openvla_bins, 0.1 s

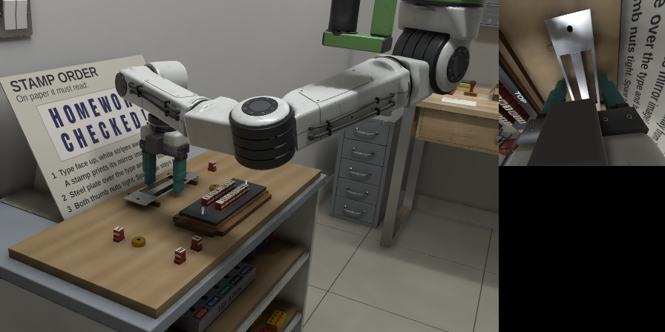R -185 35 1130, -7 93 36, -88 -22 41, 66. Base. Camera 487, 7 -93 -35

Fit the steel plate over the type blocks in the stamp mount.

128 128 128 128 128 128 125 128 128 128
